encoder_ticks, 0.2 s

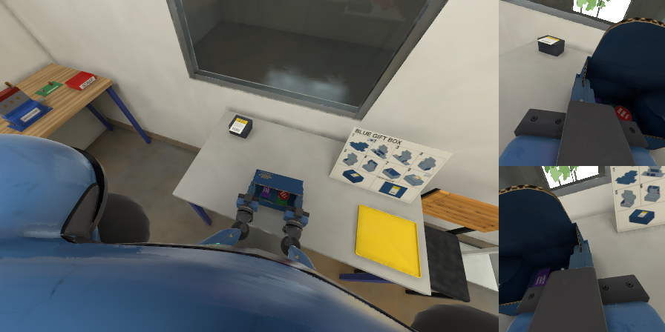R joints -37 -20 89 -102 -39 115, 453 -108 141, 99 -3 -16, -4 -100 -4, 2. L joints -37 -20 89 -102 -40 115, 452 110 140, 99 5 -16, 5 -100 4, 2. Torso joints 795. Base. Head 17 59. Camera 94 20 926, 49 15 -86, 29 -96 0
1629,1818,3059,885,1601,3360,2,1625,1818,3058,890,1590,3356,2,795,0,0,2048,2241,2718

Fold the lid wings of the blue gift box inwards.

1615,1856,2910,677,1499,3585,0,1613,1853,2915,683,1498,3576,0,795,0,0,2048,2240,2718
